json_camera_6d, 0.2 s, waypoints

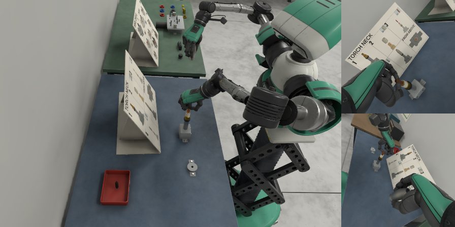R 105 -289 1335, -9 72 68, -56 53 -64, 21, tips 15 29 124, 24 65 125, 6 64 125, -10 43 56, -22 42 51. L 77 -16 1194, -8 72 69, 95 25 -15, 1, tips 17 -35 106, 19 -57 108, 7 -45 63, -10 -42 56, -22 -42 51. Base. Camera 973, 8 -72 -69
{"right": {"position": [0.105, -0.289, 1.335], "rotation": [0.825, 0.441, -0.354, -0.558, 0.532, -0.637], "gripper": 0.021, "thumb": [0.015, 0.029, 0.124], "index": [0.024, 0.065, 0.125], "middle": [0.006, 0.064, 0.125], "ring": [-0.010, 0.043, 0.056], "little": [-0.022, 0.042, 0.051]}, "left": {"position": [0.077, -0.016, 1.194], "rotation": [0.288, -0.649, 0.704, 0.954, 0.255, -0.155], "gripper": 0.001, "thumb": [0.017, -0.035, 0.106], "index": [0.019, -0.057, 0.108], "middle": [0.007, -0.045, 0.063], "ring": [-0.010, -0.042, 0.056], "little": [-0.022, -0.042, 0.051]}, "base": [0.000, 0.000, 0.000]}

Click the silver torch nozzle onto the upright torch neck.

{"right": {"position": [0.105, -0.290, 1.335], "rotation": [0.825, 0.441, -0.353, -0.558, 0.532, -0.637], "gripper": 0.006, "thumb": [0.017, 0.046, 0.119], "index": [0.022, 0.055, 0.122], "middle": [0.006, 0.058, 0.122], "ring": [-0.010, 0.042, 0.056], "little": [-0.022, 0.042, 0.051]}, "left": {"position": [0.078, -0.015, 1.193], "rotation": [0.644, -0.492, 0.585, 0.761, 0.492, -0.424], "gripper": 0.000, "thumb": [0.019, -0.046, 0.100], "index": [0.021, -0.045, 0.101], "middle": [0.007, -0.044, 0.063], "ring": [-0.011, -0.042, 0.056], "little": [-0.022, -0.042, 0.051]}, "base": [0.000, 0.000, 0.000]}
